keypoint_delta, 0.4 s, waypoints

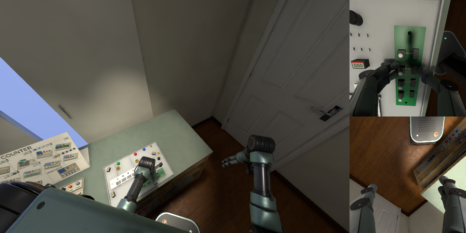R 346 651 246, 0 100 0, -97 0 23, 126, tips 0 -75 146, 12 74 147, -12 74 147. L -148 855 254, -1 100 3, 52 3 -85, 34, tips 0 27 145, 12 -23 146, -12 -26 146. Base. Head 14 46. Camera 1664, 0 72 69, 100 0 0

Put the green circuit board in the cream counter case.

R500500500500500500500500500 L501458499490500515508501486t500484495i500509498m500512497 B500500500
